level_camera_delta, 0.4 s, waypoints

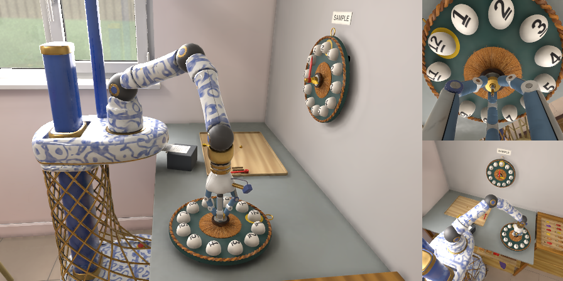R 47 586 833, 4 100 -2, -90 3 -44, 21, tips 0 -18 146, 16 9 145, -16 9 146. Base. Camera 660, 1 38 92, 100 -3 0

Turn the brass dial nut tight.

R500500501500598501485t500510495i487493494m514490492 B500500500
